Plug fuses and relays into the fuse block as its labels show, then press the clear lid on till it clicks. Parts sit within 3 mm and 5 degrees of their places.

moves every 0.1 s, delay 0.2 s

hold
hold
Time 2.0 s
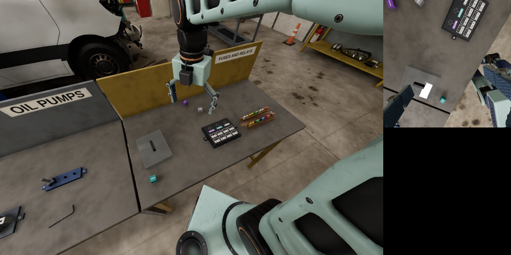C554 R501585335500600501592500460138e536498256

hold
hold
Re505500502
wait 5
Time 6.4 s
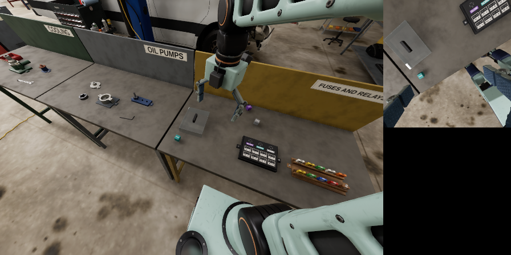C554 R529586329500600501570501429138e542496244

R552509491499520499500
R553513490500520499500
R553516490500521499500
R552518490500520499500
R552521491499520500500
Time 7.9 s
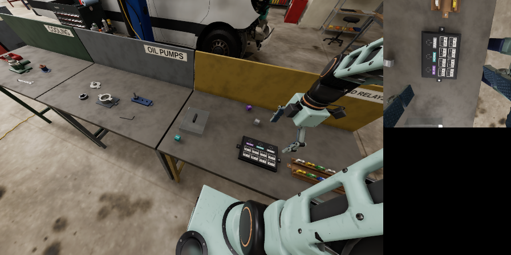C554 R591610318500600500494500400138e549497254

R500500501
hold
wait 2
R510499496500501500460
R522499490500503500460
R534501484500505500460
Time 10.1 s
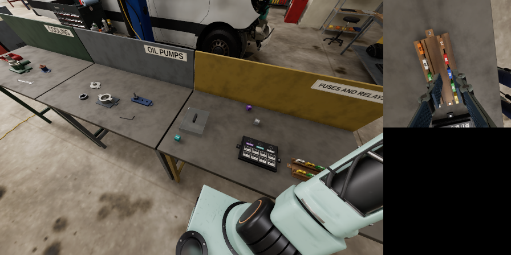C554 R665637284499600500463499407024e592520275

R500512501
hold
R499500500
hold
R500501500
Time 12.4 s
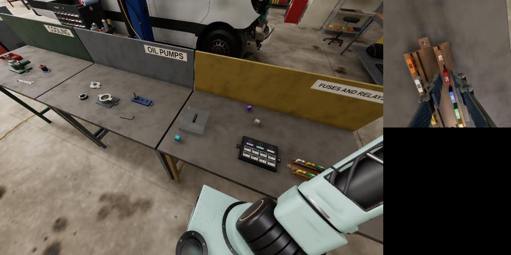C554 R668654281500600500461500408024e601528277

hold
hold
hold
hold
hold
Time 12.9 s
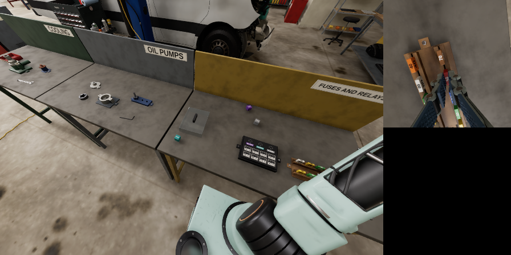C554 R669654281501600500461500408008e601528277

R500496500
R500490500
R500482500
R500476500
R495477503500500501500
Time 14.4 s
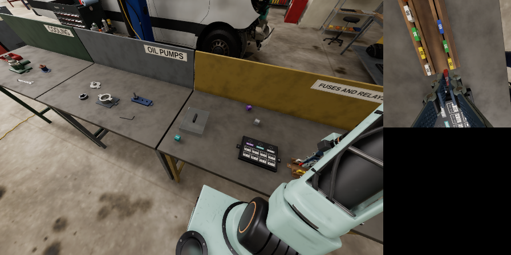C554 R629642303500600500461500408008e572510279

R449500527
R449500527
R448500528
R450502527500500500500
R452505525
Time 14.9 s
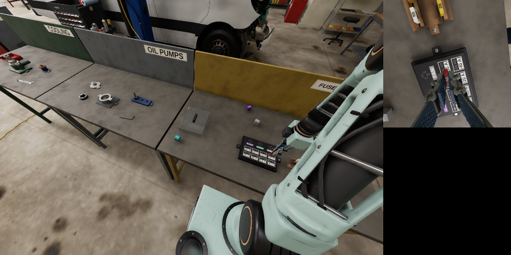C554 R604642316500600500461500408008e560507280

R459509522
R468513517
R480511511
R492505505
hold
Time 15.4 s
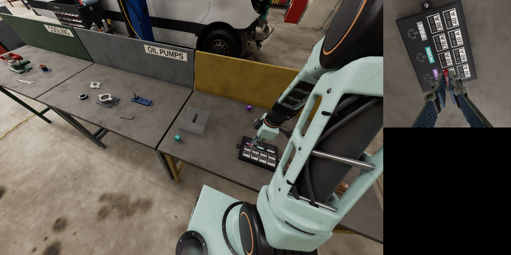C554 R581647328501600500461500408008e549508285

hold
hold
R499502500
R499504500
R499505500
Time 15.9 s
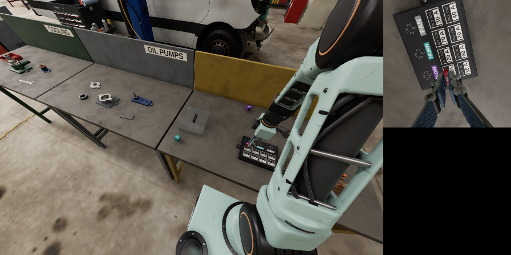C554 R580648329500600500461500408008e549508285

R500505499
R500505499
R500505500
hold
hold
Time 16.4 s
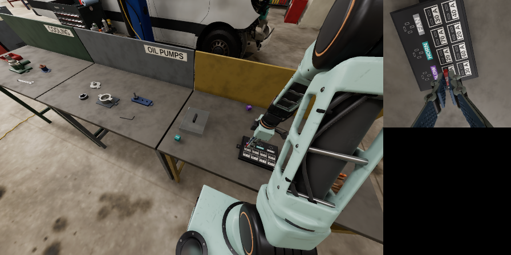C554 R580650329500600500461500408008e550509287

R500507500
R500510500
R500511500
R500513500
R500516500
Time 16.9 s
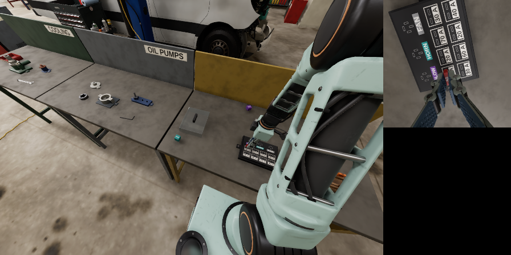C554 R580651329500600501461501408008e550510288

R500518499
hold
R500513499
R500507499
R500500499
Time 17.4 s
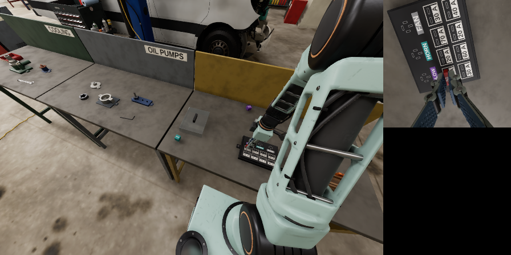C554 R580652330500600501461501408008e551510290

R500498499
hold
hold
R500500500500500500500
hold
hold
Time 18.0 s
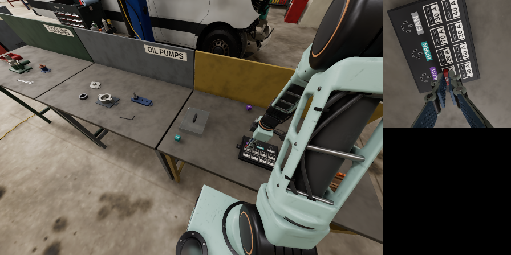C554 R580652329500600501461501408008e550510288

hold
R500500500500500500510
hold
hold
hold
R500495500
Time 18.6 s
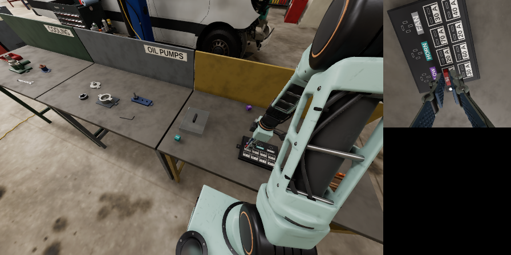C554 R580652329500600501461501408018e550510288

R500484499499500500500
R504479497499500500506
R513486492
R525494486
R538497479
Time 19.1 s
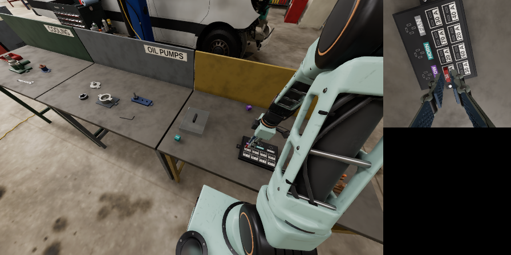C554 R581646328500600500461500408018e549508284

R546498474
R551499471
R552500471500500500500
R554500470
R554501469
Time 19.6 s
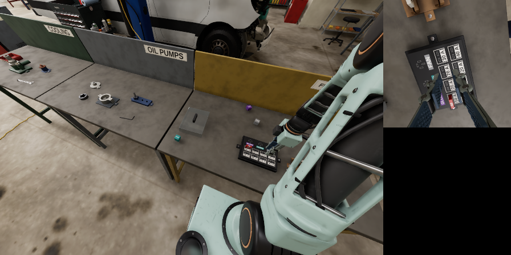C554 R605644315500600500461500408024e561507280

R554501470
R553501471
R551502471
R544503474
R535505480
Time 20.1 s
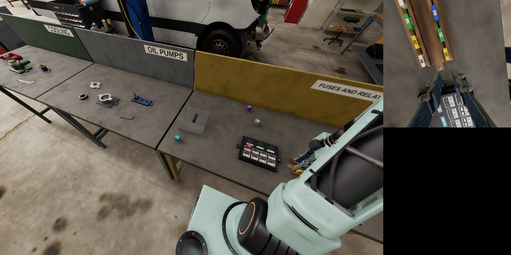C554 R634644298499600500461500408024e578513279

R523508488
R511513495
R502516499
R499515500
R499512500
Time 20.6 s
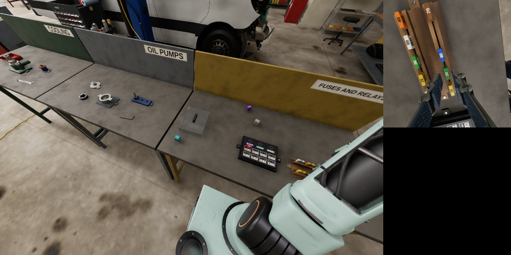C554 R648648290500600500462500408024e587517278

R500507500501500500500
hold
hold
hold
R499500501
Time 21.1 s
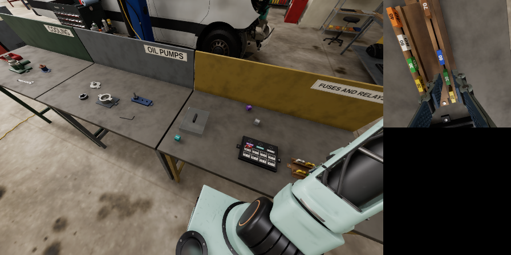C554 R648654290500600500462500408024e589519279

R499501501500500500476
hold
R500500500
hold
hold
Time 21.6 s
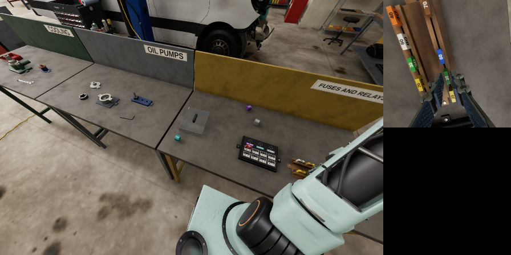C554 R647654291500600500462500408013e589519279

hold
hold
hold
R500499500
R500493500
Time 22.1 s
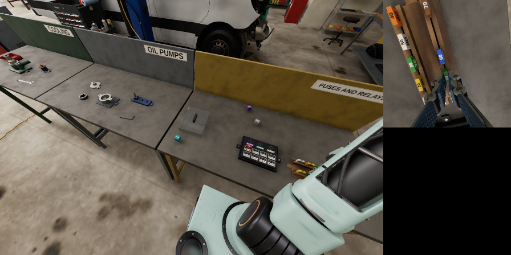C554 R647654291500600500462500408008e589519279

R500486500
R500479500
R498476501
R489482505
R478490510
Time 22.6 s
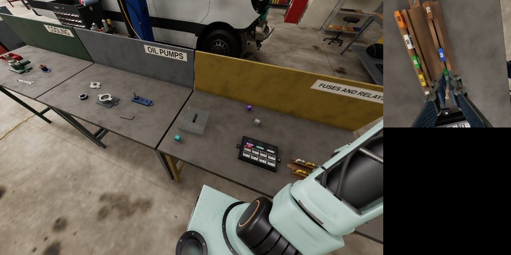C554 R647645291500600501462501408008e585515277

R464495515
R453497520
R447498522
R445499523
R445500523
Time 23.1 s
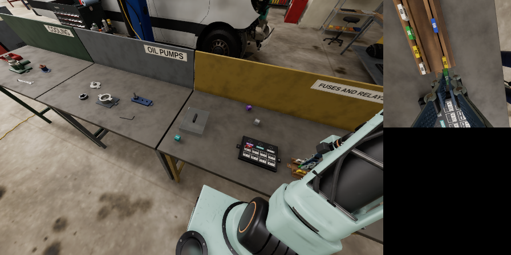C554 R626642300501600500462501408008e570508276

R443500524
R443501524499500501500
R444501524
R447504522
R450507521
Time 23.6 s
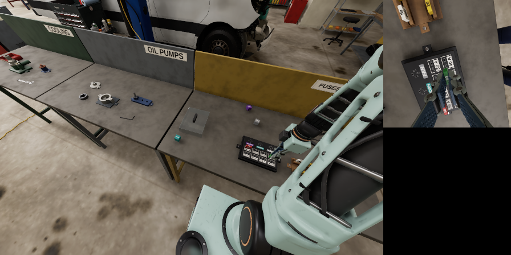C554 R599642311501600499462500408008e558505276

R460510517
R473512511
R486508506501500500500
R495503502
hold
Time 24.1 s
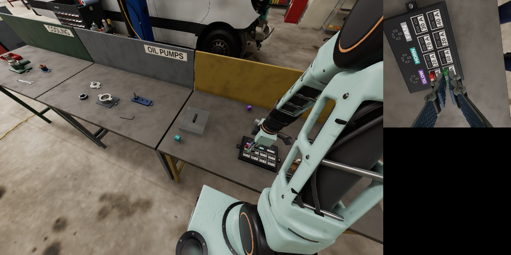C554 R576647321500600500462500408008e548505280

hold
hold
hold
R500502500
R500504501
R500505501
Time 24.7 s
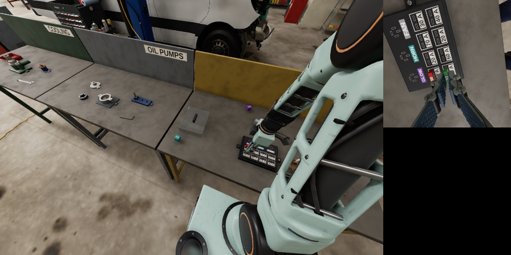C554 R576647321500600500462500408008e548505280

R500505500
R499505500
R500505500
R500504500
hold
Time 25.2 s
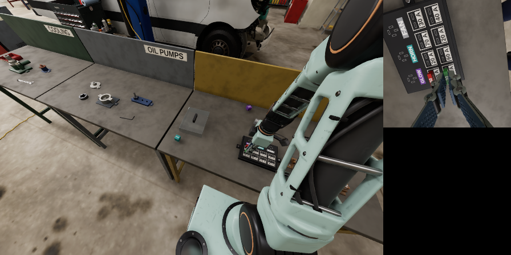C554 R576650321500600500462500408008e549506282

hold
R500506500
R500509500
R500510500
R500512500
R500514500
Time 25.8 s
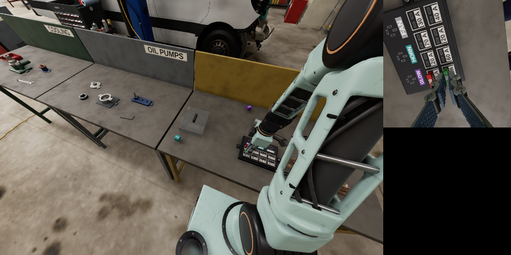C554 R576651321500600500462500408008e549507283

R500514500
hold
R500512500
R500506500
R500499500
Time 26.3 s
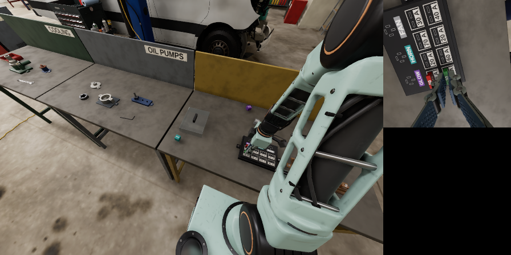C554 R577652322500600501462501408008e550508285

R500497500
hold
hold
R500500500
hold
hold
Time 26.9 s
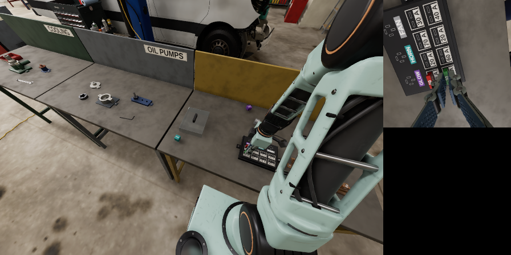C554 R576652321500600500462500408008e549507283

hold
R500500499500500500510
hold
R500500500
hold
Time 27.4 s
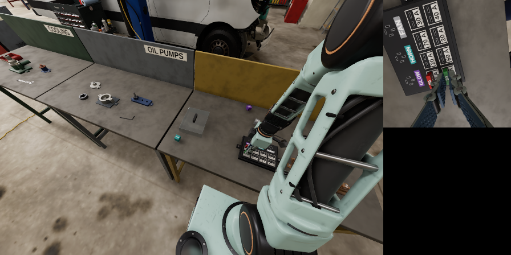C554 R576652321500600500462500408013e549507283

R500495500
R500484500
R503479499500500500506
R512485495
R523494491
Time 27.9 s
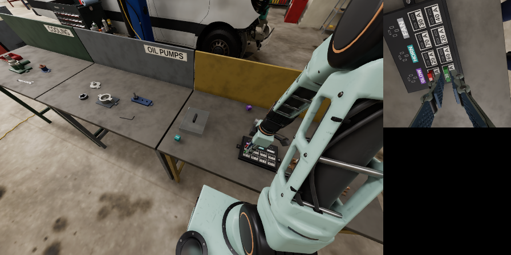C554 R576647321500600501462501408018e548506281

R534497486
R542498482
R547499480
R549500480
R549501480
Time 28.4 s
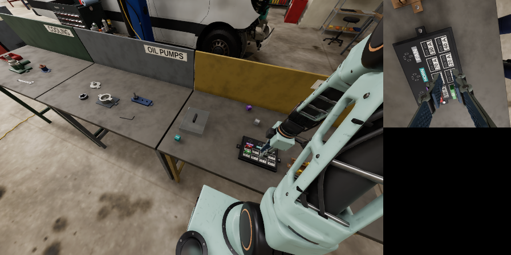C554 R593644314500600500462500408024e554504277

R548501479
R548500479
R547501480
R545502481
R540503483
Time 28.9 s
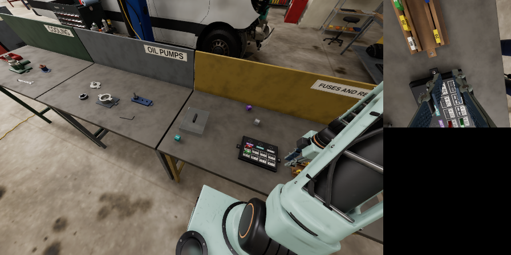C554 R623644301500600500462500408024e570509277

R531505487
R520508491
R510513496
R502516499
R499515500500500500500
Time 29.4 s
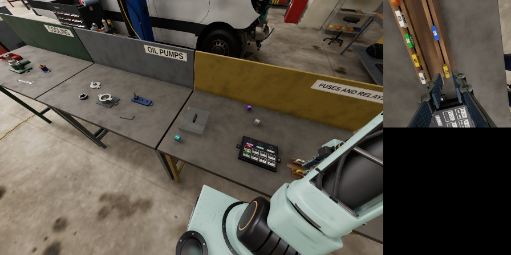C554 R637648295500600500462500408024e580514279

R499511500
R500507500
R500504500
hold
hold
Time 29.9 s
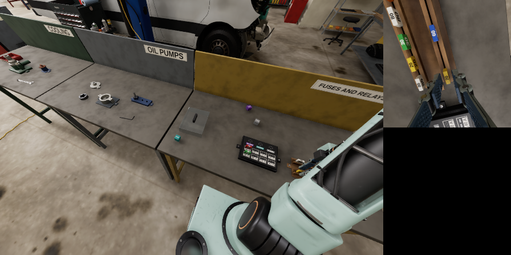C554 R637653295500600500462500408024e583516280

R500500500500500500476
hold
hold
hold
hold
hold
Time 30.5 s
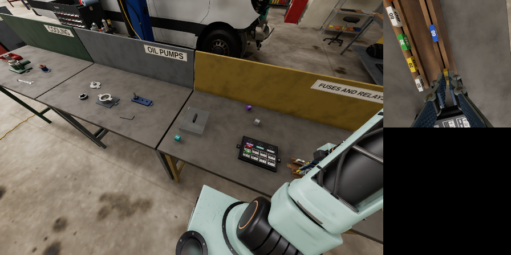C554 R637654295500600500462500408008e583516280

R500499500
R500494500
R500488500
R500481500
R499475501
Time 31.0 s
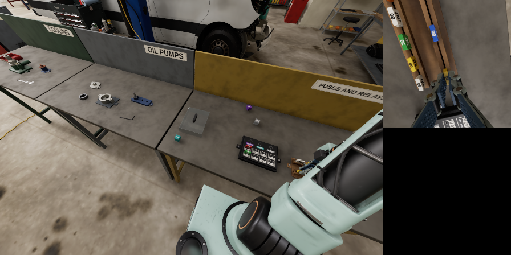C554 R637652295500600500462500408008e582515280

R489479507
R476489515
R463496523
R453498530
R450499531
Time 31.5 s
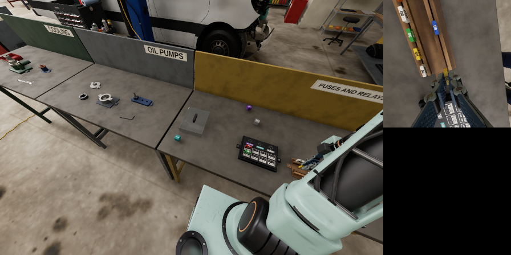C554 R632643298500600500462500408008e574510277

R449500532
R449502533
R450506532
R457510527
R464513522
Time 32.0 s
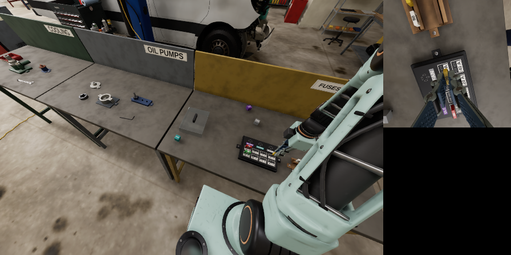C554 R605643315500600500462500408008e559507280

R479509513
R493503504
hold
R501500500500500500500
hold
